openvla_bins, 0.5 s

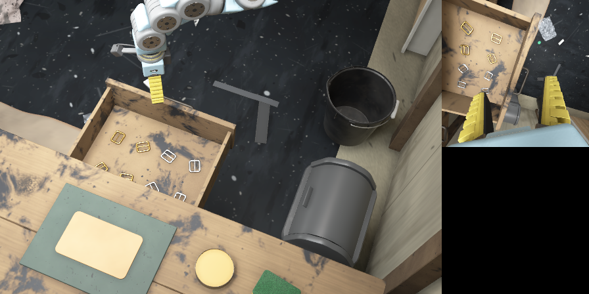R -175 -170 1480, -4 46 89, -19 -87 45, 92. Base. Camera 1431, 4 -46 -89

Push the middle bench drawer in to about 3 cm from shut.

128 128 128 128 128 128 255 136 140 106
